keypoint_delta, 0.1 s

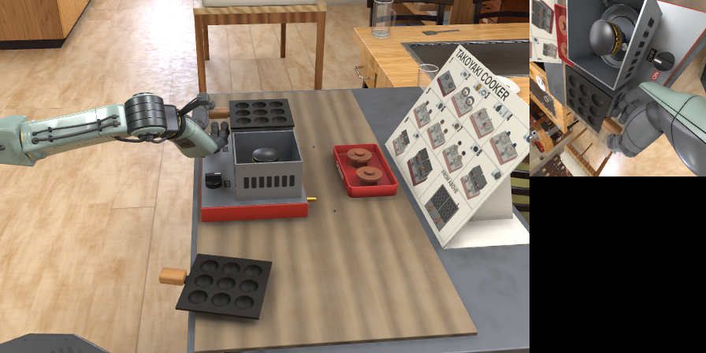R -114 575 1167, 22 -2 97, 29 95 -5, 34, tips 19 29 148, 31 85 150, 8 81 149, -14 49 73. Camera 719, 0 53 85, 100 0 0

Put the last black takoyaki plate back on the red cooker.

R495500480499496500501504500t500498501i500501500m500503500r500500506
